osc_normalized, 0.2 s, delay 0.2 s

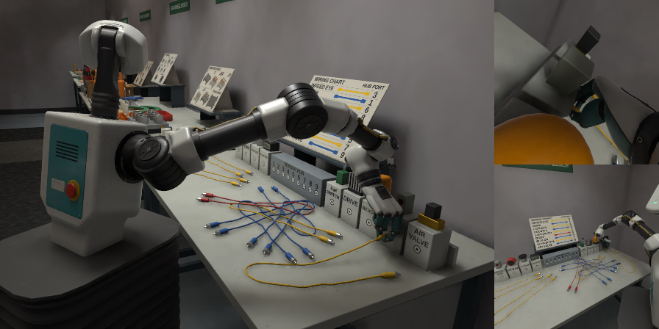R 460 -607 53, 1 0 -100, -52 -86 -1, 9, tips 13 33 124, 24 56 125, 6 57 125, -10 43 56, -22 42 51. Base. Camera -526 -777 522, 81 51 -29, 54 -84 3

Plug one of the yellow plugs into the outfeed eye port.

[0.011, -0.004, -0.002, 0.000, 0.000, 0.000, 1.00, 0.010, 0.019, -0.016, -0.005, -0.012, -0.009, 0.004, -0.012, -0.009, 0.000, 0.000, 0.000, 0.000, 0.000, 0.000, 0.000, 0.000, 0.000]
